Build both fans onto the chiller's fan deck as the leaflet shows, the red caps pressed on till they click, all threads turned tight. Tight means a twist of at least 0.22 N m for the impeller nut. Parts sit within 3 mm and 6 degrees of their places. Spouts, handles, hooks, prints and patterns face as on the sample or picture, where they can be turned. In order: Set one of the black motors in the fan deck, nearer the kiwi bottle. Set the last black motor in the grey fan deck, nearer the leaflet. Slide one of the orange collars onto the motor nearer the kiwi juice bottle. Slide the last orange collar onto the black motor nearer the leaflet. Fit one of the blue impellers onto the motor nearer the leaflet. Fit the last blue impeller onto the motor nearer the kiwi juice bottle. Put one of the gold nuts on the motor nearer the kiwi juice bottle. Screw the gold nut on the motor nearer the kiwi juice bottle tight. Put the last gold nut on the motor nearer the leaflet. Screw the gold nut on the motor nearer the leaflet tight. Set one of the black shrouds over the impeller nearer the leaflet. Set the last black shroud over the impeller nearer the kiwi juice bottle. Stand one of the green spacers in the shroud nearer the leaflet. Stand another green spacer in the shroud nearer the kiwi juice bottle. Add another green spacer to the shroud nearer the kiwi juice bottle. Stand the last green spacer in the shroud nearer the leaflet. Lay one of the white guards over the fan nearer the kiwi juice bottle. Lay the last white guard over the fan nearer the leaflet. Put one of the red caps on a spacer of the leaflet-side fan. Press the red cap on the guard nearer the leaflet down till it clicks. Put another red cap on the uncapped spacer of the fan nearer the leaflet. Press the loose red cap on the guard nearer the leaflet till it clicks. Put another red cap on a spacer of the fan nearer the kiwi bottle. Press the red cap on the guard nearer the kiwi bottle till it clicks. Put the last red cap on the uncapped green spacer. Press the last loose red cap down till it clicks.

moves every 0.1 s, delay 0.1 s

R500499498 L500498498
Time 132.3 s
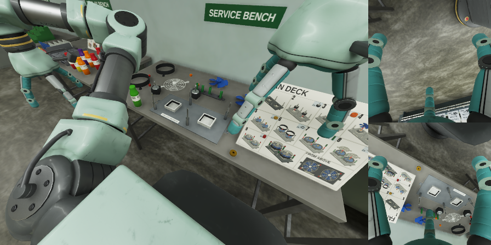C547 R537534288500600500416500554142t500418647i571541647m429541647e581470232 L394560335500600500584500446142t500582647i571459647m429459647e461518345 E533547

R500496498 L500496498
R500489498e500492502 L500489498e501492500
R501479498e500483502 L501479498e501483500
R501471498e499474502 L501470499e502474500
R501467498e500470502 L501467498e502471500
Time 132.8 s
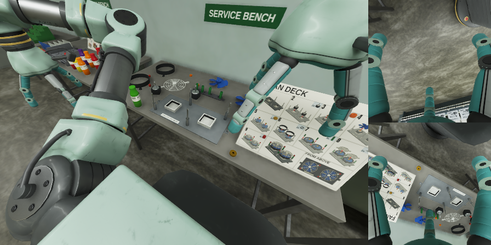C547 R537533288500600500416500554142t500418647i571541647m429541647e580470232 L394559335500600500584500446142t500582647i571459647m429459647e461517344 E533547

R500470498e500470503 L500469498e501472501
R500477498e501475504 L500476498e501479502
hold
hold
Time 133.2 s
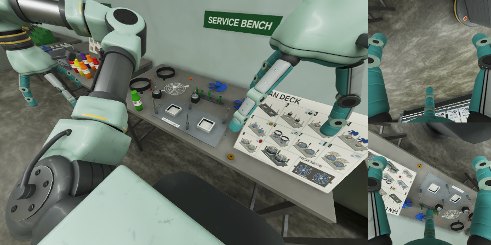C547 R537533288500600500416500554142t500418647i571541647m429541647e580469232 L394559335500600500584500446142t500582647i571459647m429459647e461517345 E533547

hold
hold
hold
hold
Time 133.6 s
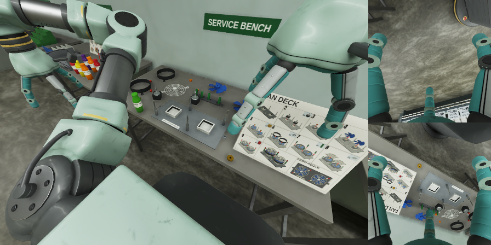C547 R537534288500600500416500554142t500418647i571541647m429541647e581470232 L394560335500600500584500446142t500582647i571459647m429459647e461518345 E533547

B500501500
B501504501
B503510503
B505517505
B507523506
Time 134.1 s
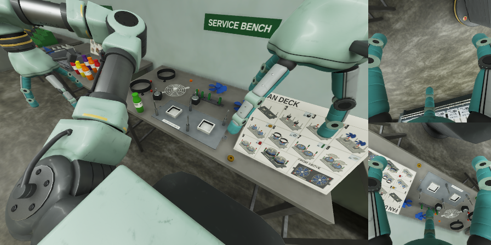C547 R537534288500600500416500554142t500418647i571541647m429541647e579470235 L394559335500600500584500446142t500582647i571459647m429459647e458518347 E533547

B509529507
B511535509
B512540511
B513545512
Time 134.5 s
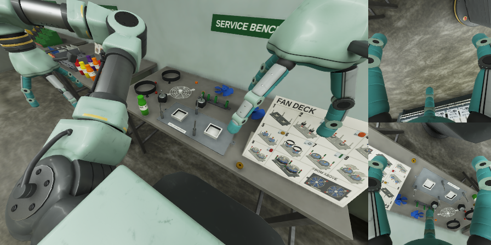C547 R537534288500600500416500554142t500418647i571541647m429541647e580470233 L394560335500600500584500446142t500582647i571459647m429459647e460518345 E533547

B515549513
L499499498 B516553514
B516556515
B517559516
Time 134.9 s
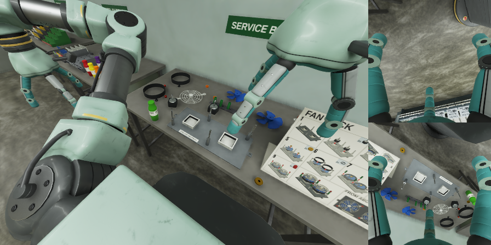C547 R537534288500600500416500554142t500418647i571541647m429541647e578470235 L394560335500600500584500446142t500582647i571459647m429459647e457518347 E533547

B518561516
B519563517
B518563517
B518563517
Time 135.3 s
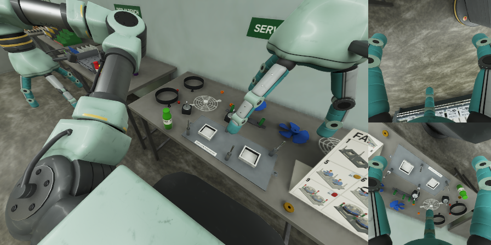C547 R537534288500600500416500554142t500418647i571541647m429541647e580470232 L394560335500600500584500446142t500582647i571459647m429459647e460518345 E533547

B518563517
B519562517
B518560516
B517558515
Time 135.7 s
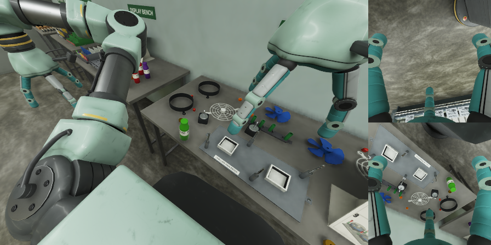C547 R537534287500600500416500554142t500418647i571541647m429541647e579470235 L394560335500600500584500446142t500582647i571459647m429459647e458518347 E533547

B516555514
B516552514
B514547513
B513543512
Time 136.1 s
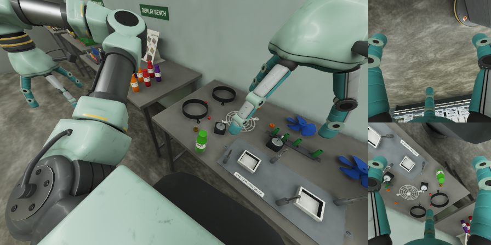C547 R537534287500600499416500554142t500418647i571541647m429541647e581470231 L394560335500600500584500446142t500582647i571459647m429459647e461518344 E533547

B511537510
B510532508
B508527507
B506521506
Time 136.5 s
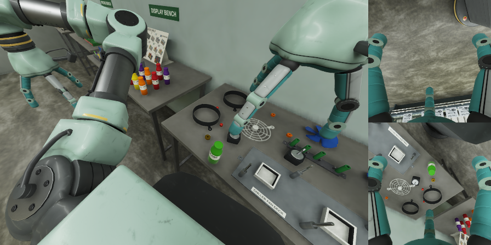C547 R537534287500600500416500554142t500418647i571541647m429541647e582470230 L395560334500600500584500446142t500582647i571459647m429459647e462518344 E533547

B504514504
B502508502
hold
hold
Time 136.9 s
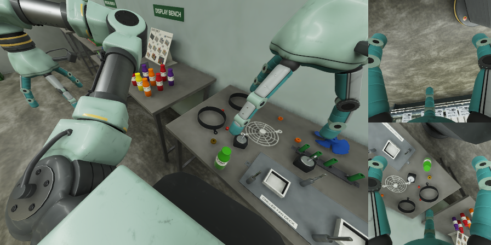C547 R537534287500600499416500554142t500418647i571541647m429541647e582470230 L395560334500600500584500446142t500582647i571459647m429459647e462518344 E533547

hold
hold
hold
hold
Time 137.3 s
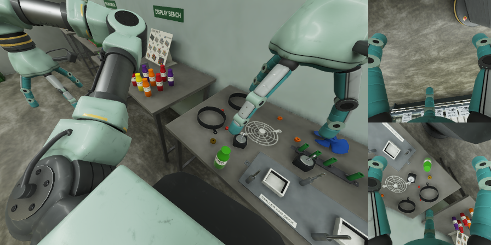C547 R537534288500600500416500554142t500418647i571541647m429541647e580470232 L394560335500600500584500446142t500582647i571459647m429459647e460518345 E533547

hold
hold
hold
L501498497 E499500
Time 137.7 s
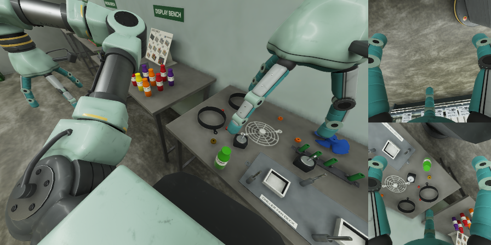C547 R537534288500600499416500554142t500418647i571541647m429541647e581470232 L394560335500600500584500446142t500582647i571459647m429459647e461518344 E533547

E483502
E455506
E422511
E398514
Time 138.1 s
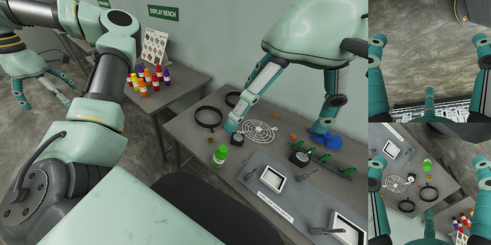C547 R533533290500600500413500549142t500418647i571541647m429541647e580470237 L388560329500600500587500451142t500582647i571459647m429459647e454518343 E529548

E393514
R501499498 E410512
E443508
hold
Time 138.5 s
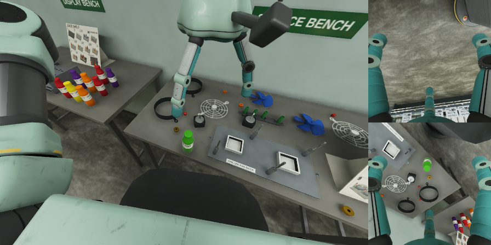C551 R505532299500600500401500510142t500418647i571541647m429541647e569469270 L356559277500600500600500490142t500582647i571459647m429459647e411517316 E506551

hold
hold
hold
hold
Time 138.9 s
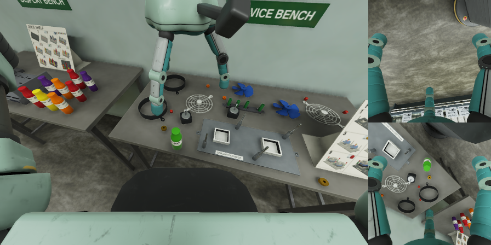C551 R498532300500600500400500500142t500418647i571541647m429541647e564468277 L352558263500600500600500500142t500582647i571459647m429459647e403516307 E500552

hold
R502504506500499500500t500505500i496498500m504498500
R503510514500497500500t500512500i490494500m510494500
R503524527500493500500i490494500m510494500
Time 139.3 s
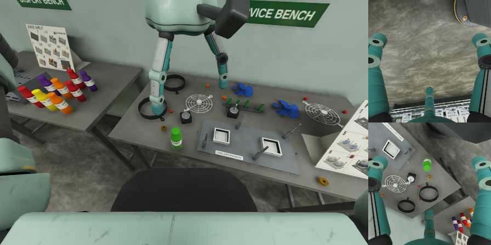C551 R498533302500600500400500499138t500423647i566538647m434538647e564469278 L352558263500600500600500500142t500582647i571459647m429459647e403516307 E500552

R503538538500488500500t500510499i491495499m509495499
R504549545500483500500t500507500i491495500m509495500
R504554548500479500500t500506500i490495500m510495500
R504556548500477500500t500505500i490494500m510494500
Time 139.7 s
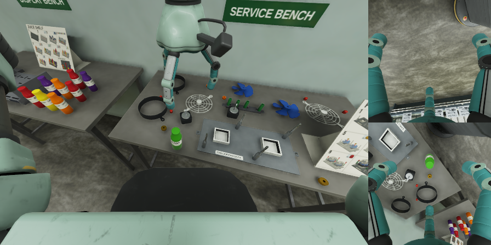C551 R499546314500600499401500484112t500435647i555532647m445532647e564476289 L352558263500600500600500500142t500582647i571459647m429459647e403517307 E500552

R504556548501477501500t500506500i496498500m504498500
R504556548501477501500t500507500i496498500m504498500
R504556547501477501500t500508500i497498500m502498500
R504556548501476500500t500504500i488493499m512493499
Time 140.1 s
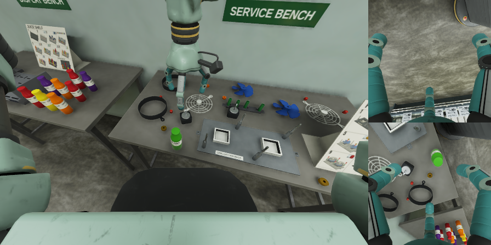C551 R499561328500600499407500463099t500441647i549529647m451529647e563485298 L352558263500600500600500500142t500582647i571459647m429459647e403516307 E500552

R504557548501476500500t500499500i499499500m502499500
R504557548501476500500t500499500i497498500m503498500
R504558548501477500500t500502500i504502500m496502500
R504557548501477500500
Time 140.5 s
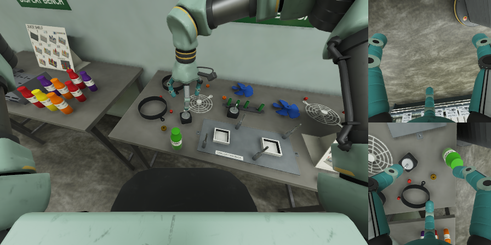C551 R500579343500600499419500441090t500443647i544526647m456526647e560498308 L352558263500600500600500500142t500582647i571459647m429459647e403516306 E500552

R504557547501477500500
R504557547501477500500i502501500m498501500
R504555546501479500500
R504548540501483500500
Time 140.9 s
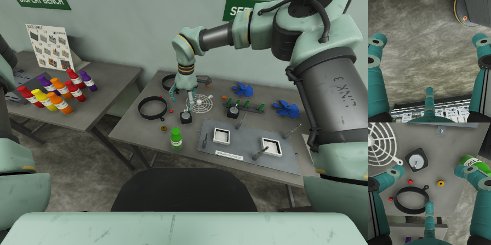C551 R501599360500600499438500421092t500446647i547527647m453527647e553518318 L352558262500600500600500500142t500582647i571459647m429459647e403516306 E500552

R504539532501488500500
R503525519
R502512509501496501500
hold
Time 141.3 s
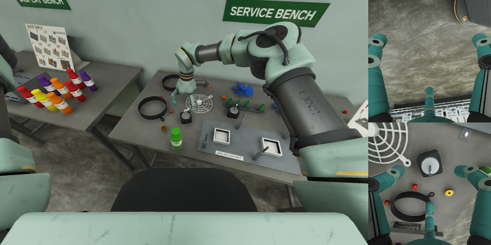C552 R502610368500600500447500415093t500446647i547527647m453527647e549528320 L352558262500600500600500500142t500582647i571459647m429459647e403516306 E500552

hold
hold
hold
hold
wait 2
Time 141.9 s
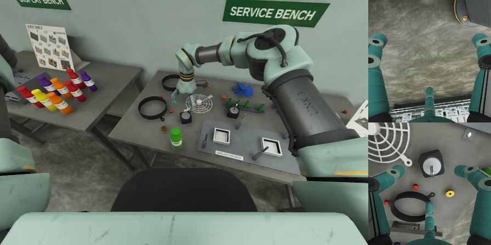C552 R502610369500600500448500415093t500446647i547527647m453527647e550528321 L352558262500600500600500500142t500582647i571459647m429459647e403516306 E500552

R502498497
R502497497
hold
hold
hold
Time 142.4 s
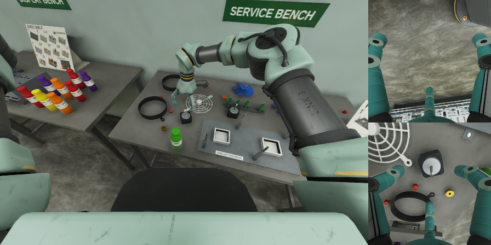C551 R502609368500600500448500415093t500446647i547527647m453527647e550528321 L352558262500600500600500500142t500582647i571459647m429459647e403516306 E500552

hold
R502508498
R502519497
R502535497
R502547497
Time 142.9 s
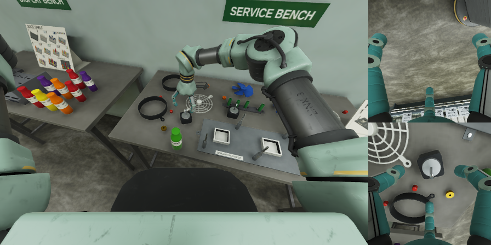C551 R502613368500600500448500415093t500446647i547527647m453527647e550529321 L352558262500600500600500500142t500582647i571459647m429459647e403516306 E500552

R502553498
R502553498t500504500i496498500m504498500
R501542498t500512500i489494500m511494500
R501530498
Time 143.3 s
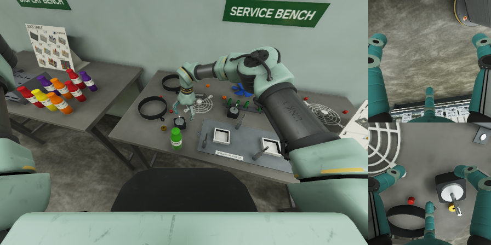C552 R502630368500600500448500415085t500450647i544525647m456525647e548542322 L352558262500600500600500500142t500582647i571459647m429459647e403516306 E500552

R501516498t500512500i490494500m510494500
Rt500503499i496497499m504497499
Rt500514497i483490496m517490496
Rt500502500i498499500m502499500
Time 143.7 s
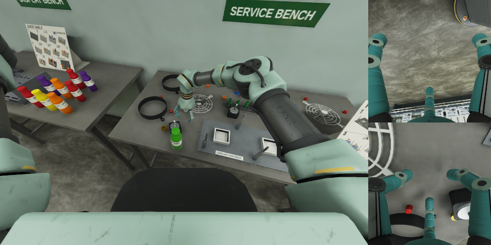C551 R502635368500600500448500415061t500461646i533519646m467519646e548545322 L352558262500600500600500500142t500582647i571459647m429459647e403516306 E500552

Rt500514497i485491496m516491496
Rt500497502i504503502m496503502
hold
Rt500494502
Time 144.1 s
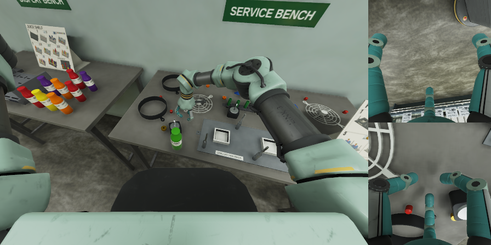C551 R502635368500600500448500415046t500468646i526515645m474515645e548545322 L352558262500600500600500500142t500582647i571459647m429459647e403516306 E500552

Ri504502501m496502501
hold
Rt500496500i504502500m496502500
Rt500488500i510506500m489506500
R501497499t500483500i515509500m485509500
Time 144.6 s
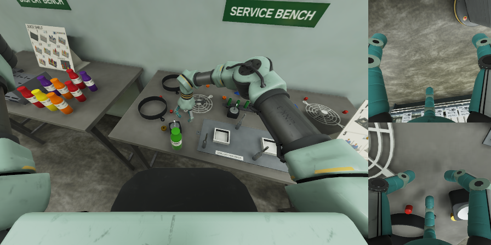C551 R502635368500600500448500415060t500462647i533519647m467519647e548545322 L352558262500600500600500500142t500582647i571459647m429459647e403516306 E500552

R501496499
R501493499
R501486498
R501476497
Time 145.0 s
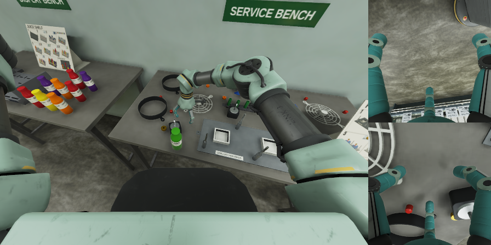C551 R502634368500600500448500415091t500447647i546527647m454527647e548544322 L352558262500600500600500500142t500582647i571459647m429459647e403516306 E500552

R499461494
R496448490
R491441484
R486439478
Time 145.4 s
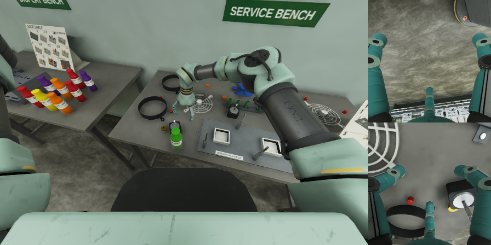C552 R501625367500600500448500415092t500446647i547527647m453527647e549538322 L352558262500600500600500500142t500582647i571459647m429459647e403516306 E500552

R480443470
R475450464
R471468458e486470491
R470487457
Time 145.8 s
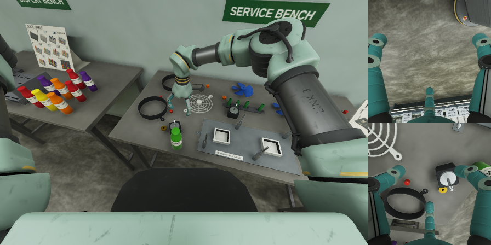C551 R495606358500600501448500415092t500446647i547527647m453527647e549521319 L352558262500600500600500500142t500582647i571459647m429459647e403516306 E500552

R477506465
R486517478
R494517489
hold
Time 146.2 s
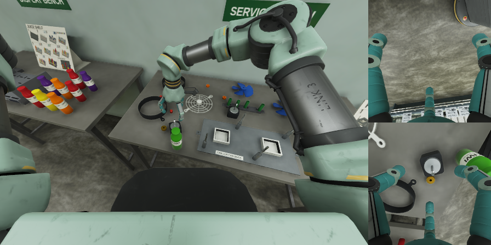C551 R488606349500600500448500415092t500446647i547527647m453527647e546519318 L352558263500600500600500500142t500582647i571459647m429459647e403516307 E500552

R501504498500501500500
hold
hold
R501499498500500500500
